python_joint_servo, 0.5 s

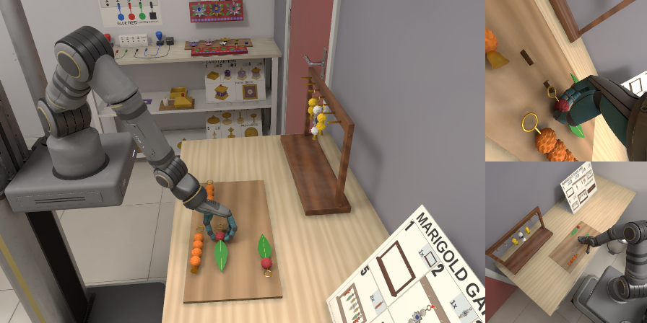R joints 49 39 19 126 1 -21 -41, 431 -188 25, -1 -24 -97, 100 -3 0, 21, tips 13 23 104, 18 57 105, 3 56 105. Torso joints 587. Base. Camera 449 -884 703, 6 84 -55, 100 -8 -2
arm.servo_j([0.853, 0.678, 0.333, 2.202, 0.010, -0.369, -0.716])
arm.gripper.move(0.021)
arm.move_thumb(0.013, 0.023, 0.104)
arm.move_index(0.018, 0.057, 0.105)
arm.move_middle(0.003, 0.056, 0.105)
torso.move(0.587)
base.move(0.000, 0.000, 0.000)

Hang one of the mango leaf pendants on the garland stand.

arm.servo_j([0.875, 0.517, 0.393, 2.248, 0.076, -0.298, -0.622])
arm.gripper.move(0.006)
arm.move_thumb(0.014, 0.035, 0.101)
arm.move_index(0.018, 0.047, 0.102)
arm.move_middle(0.003, 0.052, 0.104)
